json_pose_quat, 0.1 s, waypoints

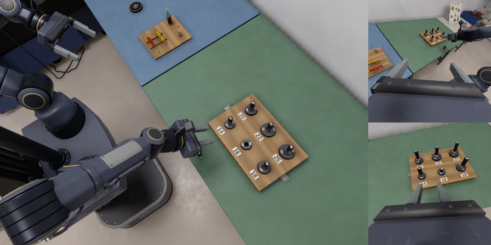R 485 -286 143, 74 -11 -67, -15 -99 0, 38. L 307 154 311, 53 -69 -49, -70 -68 22, 110. Base. Camera 364 -525 925, 10 38 -92, 83 -53 -13
{"right": {"position": [0.485, -0.286, 0.143], "rotation": [0.031, 0.911, -0.068, 0.406], "gripper": 0.038}, "left": {"position": [0.307, 0.154, 0.311], "rotation": [0.280, 0.816, -0.283, 0.420], "gripper": 0.110}, "base": [0.000, 0.000, 0.000]}

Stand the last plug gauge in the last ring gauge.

{"right": {"position": [0.425, -0.296, 0.120], "rotation": [0.023, 0.914, -0.054, 0.402]}, "left": {"rotation": [0.279, 0.816, -0.283, 0.420]}}
